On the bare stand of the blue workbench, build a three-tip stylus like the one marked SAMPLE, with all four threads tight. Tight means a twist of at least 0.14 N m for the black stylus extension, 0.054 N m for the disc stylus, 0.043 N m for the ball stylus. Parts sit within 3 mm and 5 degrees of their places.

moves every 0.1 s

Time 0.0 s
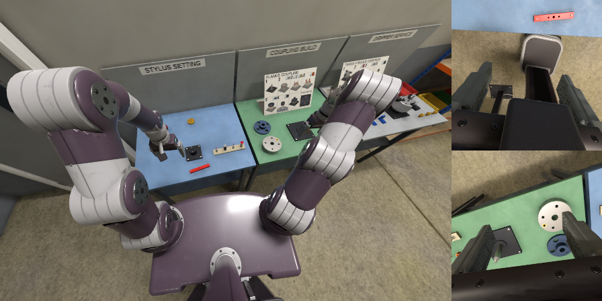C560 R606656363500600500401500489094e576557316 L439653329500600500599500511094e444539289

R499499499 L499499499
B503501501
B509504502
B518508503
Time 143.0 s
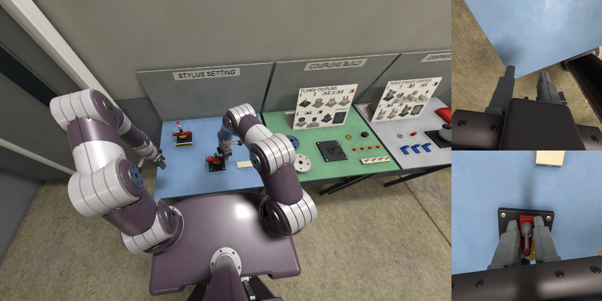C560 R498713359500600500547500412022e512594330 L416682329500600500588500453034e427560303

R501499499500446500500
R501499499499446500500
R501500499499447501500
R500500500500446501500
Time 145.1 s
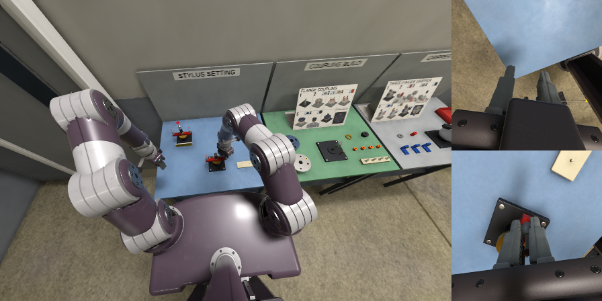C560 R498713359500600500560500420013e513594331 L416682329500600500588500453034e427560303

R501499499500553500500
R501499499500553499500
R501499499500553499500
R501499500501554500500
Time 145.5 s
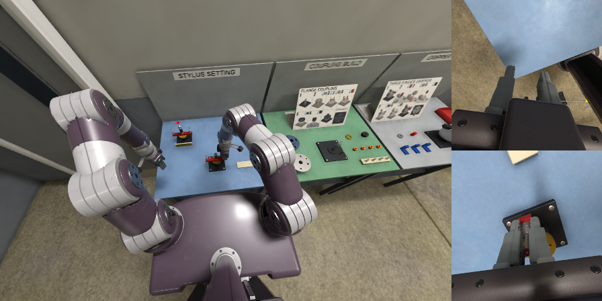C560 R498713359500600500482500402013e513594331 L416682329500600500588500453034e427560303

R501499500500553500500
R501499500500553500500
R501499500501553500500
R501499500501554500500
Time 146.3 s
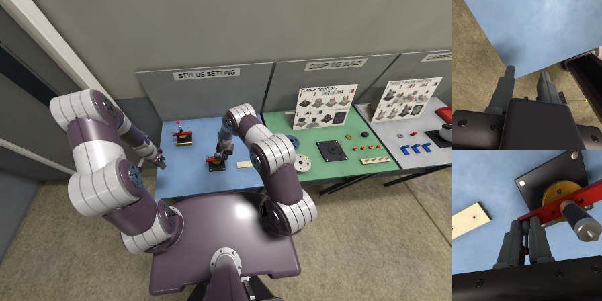C560 R498713359500600500403500525013e513594330 L416682329500600500588500453034e427560303

R501499499500553500500
R501499499500541500514
R501499499500520500508
hold
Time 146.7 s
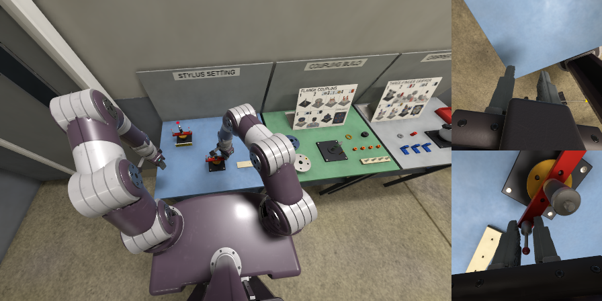C560 R498713360500600500426500567022e513594331 L416682329500600500588500453034e427560303

hold
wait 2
R501487499501496500500
R501474499501491500500
R502465498500486500500
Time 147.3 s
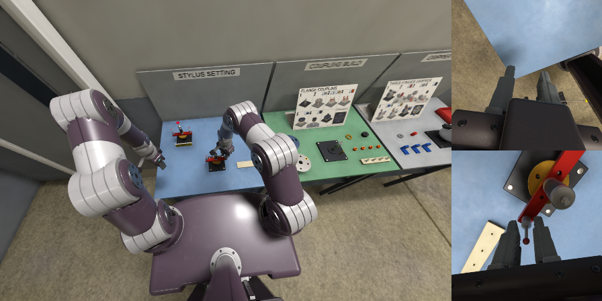C560 R498708359500600501421499562022e513589329 L416682329500600500588500453034e427560303

R506463498499484500505
R518475499499482500500
R530491500499482500500
R537501500499482500500
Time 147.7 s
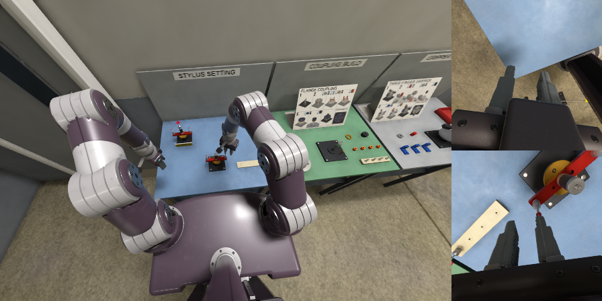C560 R505697360499600500408499539027e519580328 L416682329500600501588500453034e427560304

R538505500500481499500
R538508499500481499500
R537508499500481500503
R538509499500481500500
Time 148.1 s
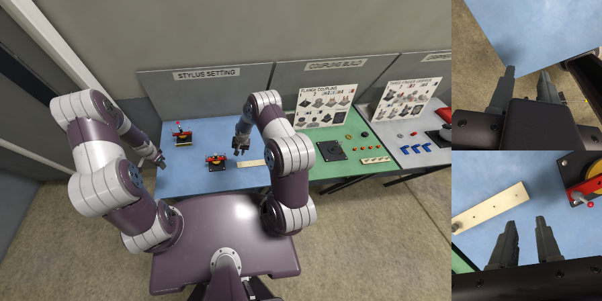C560 R521700360499600500401499511028e529580331 L416682329500600500588500453034e427560303

R538510499500481499503
R537510499500482499500
R537509499501482500500
R537509500501481500500
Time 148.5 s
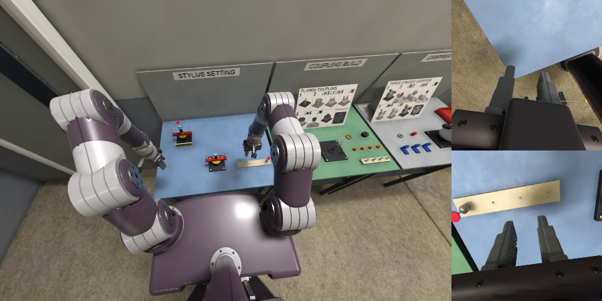C560 R538705360499600500402499482031e540584333 L416682329500600500588500453034e427560303

R537510499500481499504
R537510500500482499500
R537509500500482500500
R537509500501481500500
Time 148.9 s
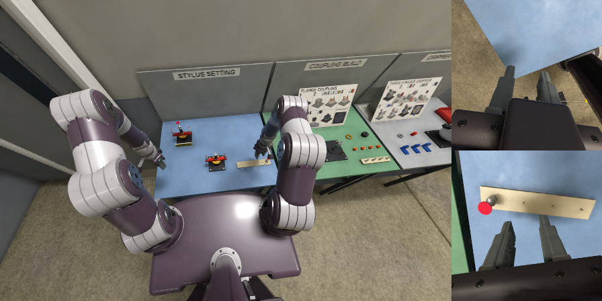C560 R554710361499600500411499455035e552588334 L416682329500600501588500453034e427560303

R536509500501482499503
R531508499500484499500
R525506499500484499500
R514503500501473499500
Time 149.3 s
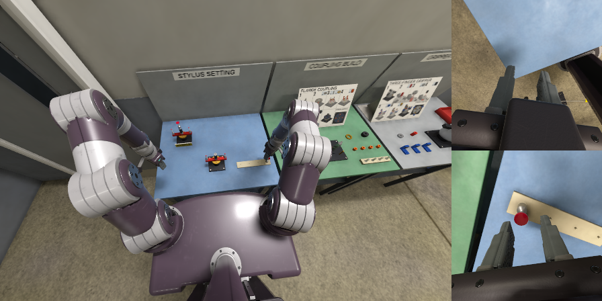C560 R568714361499600500426499432038e561592334 L415682329500600501588500453034e426560303

R504500499501461500500
R500499499500456500500
R500499499500454499500
R500499500500454500500
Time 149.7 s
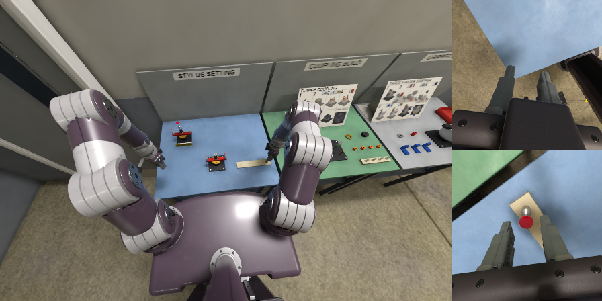C560 R569714361500600500482500402038e562593334 L416682329500600500588500453034e427560303

R500499499500458500500
R500499499501475500500
R500499499501491500500
R500499499
